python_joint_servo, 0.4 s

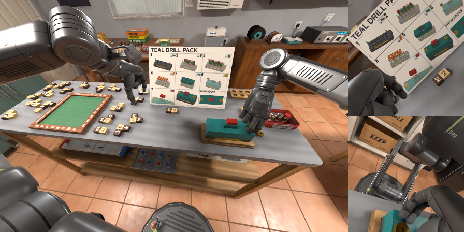R joints 105 24 -97 64 129 -113 -124, 490 -157 57, 0 0 -100, -98 18 0, 32, tips 15 23 125, 24 70 125, 7 71 125, -10 40 66, -21 39 60. L joints 150 67 -116 127 89 -77 58, 420 262 171, 0 0 -100, -100 0 0, 39, tips 15 -9 124, 15 -83 125, 7 -43 74, -10 -40 66, -22 -39 60. Torso joints 214. Base. Head 18 40. Camera 134 27 418, 64 24 -73, 31 -95 -4
right.servo_j([1.840, 0.424, -1.696, 1.125, 2.246, -1.970, -2.162])
right.gripper.move(0.032)
right.move_thumb(0.015, 0.023, 0.125)
right.move_index(0.024, 0.070, 0.125)
right.move_middle(0.007, 0.071, 0.125)
right.move_ring(-0.010, 0.040, 0.066)
right.move_little(-0.021, 0.039, 0.060)
left.servo_j([2.622, 1.169, -2.028, 2.214, 1.545, -1.351, 1.021])
left.gripper.move(0.039)
left.move_thumb(0.015, -0.009, 0.124)
left.move_index(0.015, -0.083, 0.125)
left.move_middle(0.007, -0.043, 0.074)
left.move_ring(-0.010, -0.040, 0.066)
left.move_little(-0.022, -0.039, 0.060)
torso.move(0.214)
base.move(0.000, 0.000, 0.000)
head.move(0.314, 0.700)

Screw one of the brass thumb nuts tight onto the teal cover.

right.servo_j([1.838, 0.429, -1.694, 1.124, 2.251, -1.962, -2.139])
right.gripper.move(0.019)
right.move_thumb(0.015, 0.032, 0.125)
right.move_index(0.023, 0.064, 0.125)
right.move_middle(0.007, 0.064, 0.125)
left.move_thumb(0.015, -0.010, 0.124)
left.move_middle(0.007, -0.044, 0.073)
left.move_little(-0.021, -0.039, 0.060)
